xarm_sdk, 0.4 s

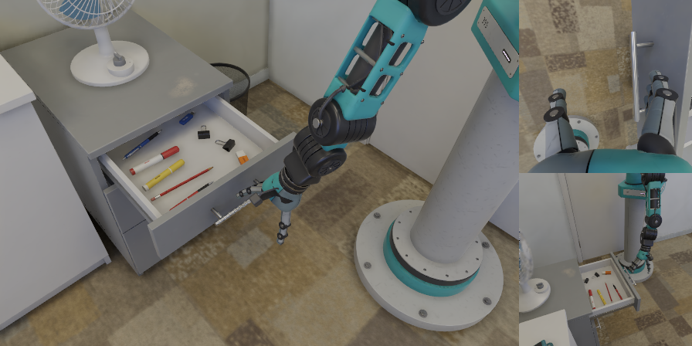R 555 230 60, 41 -3 -91, 62 -73 30, 106, tips 0 -64 122, 19 62 123, 0 62 123, -19 62 123. Camera 548 741 763, 2 -67 -74, -100 -5 1
arm.set_servo_cartesian([555.2, 229.9, 60.2, 161.7, -16.3, 45.5])
arm.set_gripper_position(850)
arm.move_thumb(0.0, -63.8, 121.9)
arm.move_index(19.3, 62.4, 123.3)
arm.move_middle(0.0, 62.4, 123.3)
arm.move_ring(-19.3, 62.4, 123.3)

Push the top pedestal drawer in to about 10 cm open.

arm.set_servo_cartesian([570.6, 215.2, 52.1, 161.8, -16.3, 45.5])
